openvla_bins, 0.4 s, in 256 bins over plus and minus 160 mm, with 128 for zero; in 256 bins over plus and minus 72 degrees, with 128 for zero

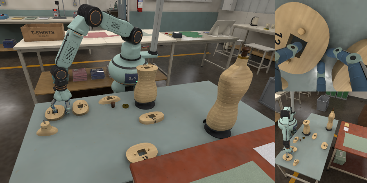R -446 117 1019, -8 87 48, 94 -8 32, 46, tips 0 -51 146, 18 10 147, -18 10 147. Base. Camera 635, 3 -87 -49

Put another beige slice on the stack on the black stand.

128 128 128 128 128 128 60 128 133 128 124 125 128 132 126 128 128 128 128
